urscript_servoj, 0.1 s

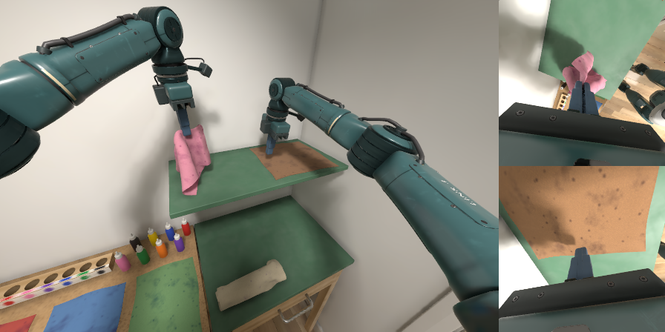R joints 97 20 -75 43 84 -98 -77, 645 -205 1205, 13 8 -99, -97 -17 -14, 0. L joints 112 5 -79 46 91 -107 -28, 577 58 1321, 15 -2 -99, -93 -33 -14, 2. Torso joints 507. Base. Head -12 30. Camera 118 -19 1460, 85 -18 -50, -21 -98 0
servoj([1.7007, 0.3486, -1.3156, 0.7572, 1.4579, -1.7122, -1.3412]) # right
rq_move(255) # right
servoj([1.9495, 0.0939, -1.3723, 0.8084, 1.5962, -1.8712, -0.4913]) # left
rq_move(249) # left
set_torso([0.507])
set_base([0.000, 0.000, 0.0000])
set_head([-0.2088, 0.5246])

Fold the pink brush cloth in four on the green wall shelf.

servoj([1.6997, 0.3490, -1.3158, 0.7579, 1.4576, -1.7112, -1.3409]) # right
rq_move(254) # right
servoj([1.9848, 0.1042, -1.3808, 0.8726, 1.5948, -1.8747, -0.3049]) # left
rq_move(248) # left
set_base([0.000, 0.000, -0.0002])
set_head([-0.2089, 0.5263])
